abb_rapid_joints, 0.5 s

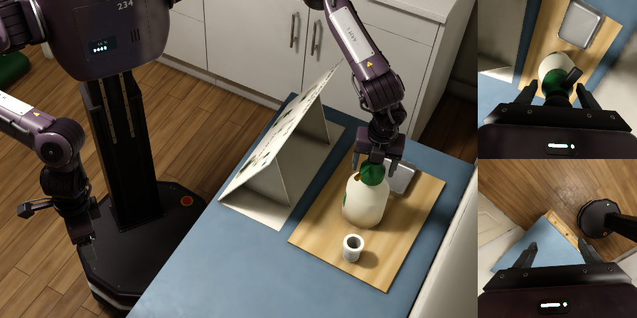R joints 125 36 -131 97 -67 25 60, 518 -218 314, 0 0 -100, -100 6 0, 82. L joints 102 51 -128 60 -69 20 62, 550 482 203, 0 0 -100, 63 78 0, 78. Torso joints 885. Base. Camera 1304 -225 1487, -56 26 -79, 42 91 -1
T_ROB_R: MoveAbsJ [125.4,35.6,-131.0,97.4,-67.4,25.2,60.3], vmax, fine, tool0;
T_ROB_R: g_MoveTo 82.0;
T_ROB_L: MoveAbsJ [102.1,51.0,-127.7,60.0,-68.7,20.4,61.5], vmax, fine, tool0;
T_ROB_L: g_MoveTo 77.6;
Set_torso [884.6];
Set_base [0.0,0.0,0.0];

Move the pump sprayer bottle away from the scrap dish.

T_ROB_R: MoveAbsJ [125.4,35.6,-131.0,97.3,-67.4,25.2,60.2], vmax, fine, tool0;
T_ROB_L: MoveAbsJ [101.3,50.9,-127.5,59.6,-68.0,20.2,61.6], vmax, fine, tool0;
Set_base [-0.1,-0.1,0.0];
